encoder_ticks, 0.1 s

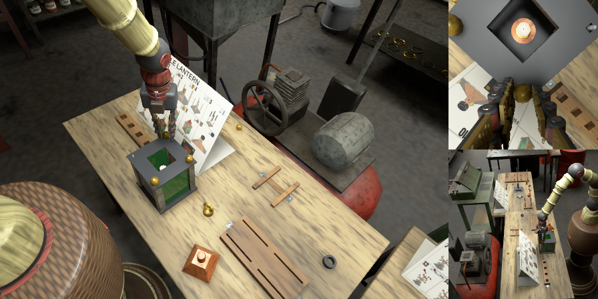R joints -5 10 39 102 1 29 147, 504 41 199, 0 1 -100, -60 80 0, 24. Torso joints 351. Camera 139 -424 863, 51 34 -79, 61 -79 6
1995,2159,2489,3213,2057,2374,3719,24,351

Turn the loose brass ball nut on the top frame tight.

1993,2159,2489,3214,2050,2370,3870,15,351
